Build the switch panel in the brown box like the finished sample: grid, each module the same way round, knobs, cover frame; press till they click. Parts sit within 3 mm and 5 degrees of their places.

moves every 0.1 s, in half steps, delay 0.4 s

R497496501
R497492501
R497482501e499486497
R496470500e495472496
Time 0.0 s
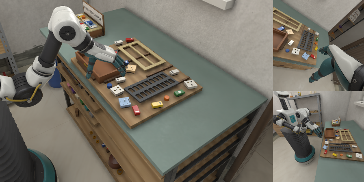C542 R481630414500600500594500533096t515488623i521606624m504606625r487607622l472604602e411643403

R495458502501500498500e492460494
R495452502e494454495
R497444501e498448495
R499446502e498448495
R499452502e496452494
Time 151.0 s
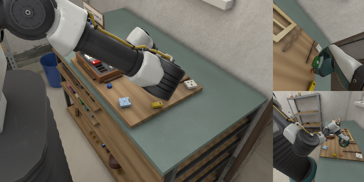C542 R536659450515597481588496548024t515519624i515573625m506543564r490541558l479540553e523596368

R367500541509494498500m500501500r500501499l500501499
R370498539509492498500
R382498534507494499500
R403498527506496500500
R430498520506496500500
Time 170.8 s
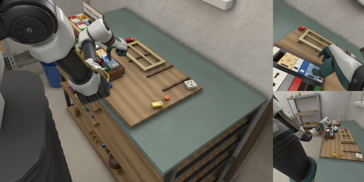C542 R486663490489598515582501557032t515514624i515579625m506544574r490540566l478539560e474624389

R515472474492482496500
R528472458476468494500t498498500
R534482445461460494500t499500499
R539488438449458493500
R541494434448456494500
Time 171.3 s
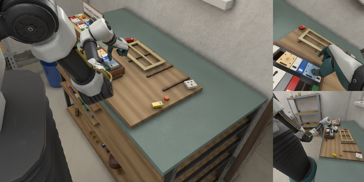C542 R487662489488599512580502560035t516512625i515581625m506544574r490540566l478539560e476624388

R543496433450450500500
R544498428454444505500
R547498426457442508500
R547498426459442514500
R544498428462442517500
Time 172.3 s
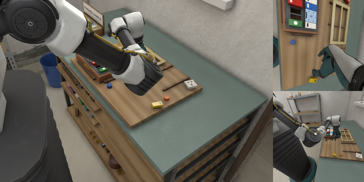C542 R511659451514578439502561579035t515512624i515581625m506544574r490540566l478539560e511605382

R529496457488454529500
R526496462490456529500
R524496464492458531500
R523496468495460531500
R522496471496460529500
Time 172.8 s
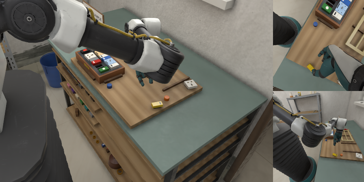C542 R522659437528570435453570554035t515512624i515581625m506544574r490540566l478539560e523591379

R519494473499462530500
R515494474500464531500
R515494477504464533500
R513496478506464535500
R511496485510468533500
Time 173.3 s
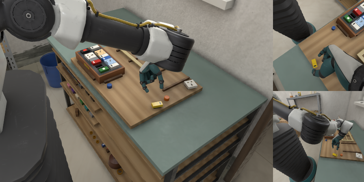C542 R529659428532575443419554525035t515512624i515581625m506544574r490540566l478539560e528581379

R505496493515472537500
R500500497517474538500
R500506497517474535500
R500514494513474528500
R502520490507474518500
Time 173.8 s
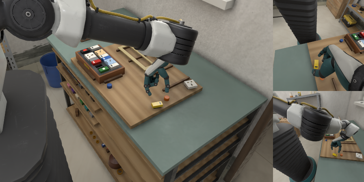C542 R532660424523587457403525499035t515512624i515581625m506544574r490540566l478539560e530577379

R501522492504478507500
R499518496
R497514497
R496514498
R497512500
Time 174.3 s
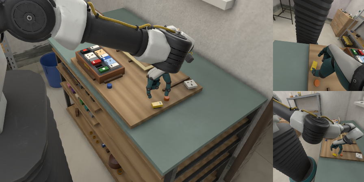C542 R533664423507595471403500477035t515512624i515581625m506544574r490540566l478539560e527583380

R497508500
R497502500500500500500
R497498497
hold
hold
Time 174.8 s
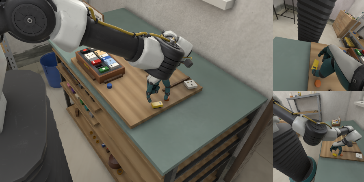C542 R533669423508596472403500474035t515512624i515581625m506544574r490540566l478539560e523590381

hold
R497508500
R497520503
R497524503500498500500
R496520501
R496512498
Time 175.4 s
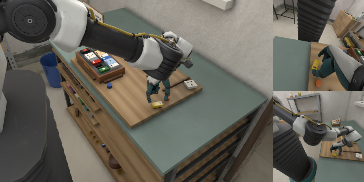C542 R533670423507596472403500474035t515512624i515581625m506544574r490540566l478539560e523591381

R497506497
hold
hold
hold
R496496498
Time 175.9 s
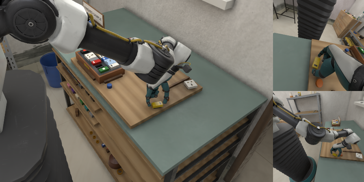C542 R533676424507596472404500473035t515512624i515581625m506544574r490540566l478539560e517597385

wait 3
Rt500505500i500495500
hold
Rt500505500i500495500
Rt500504500i500495500
Rt500504500i500495500
Rt500499500i500499500
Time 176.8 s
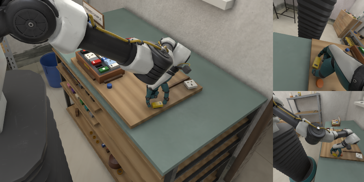C542 R533676424508596472404500473034t515513624i515580625m506544574r490540566l478539560e517597385

Rt501506499i501493499m500500499r500500499l501500499
Rt501514498i502486497m500500497r500500497l501500497
Rt501520496i502481495
Rm500500497r500500497l501500497
R496488498t502521496i502481496m500500497r500500497l501500497
R496474498m500500497
R497450500m500500497r500500497l500500498
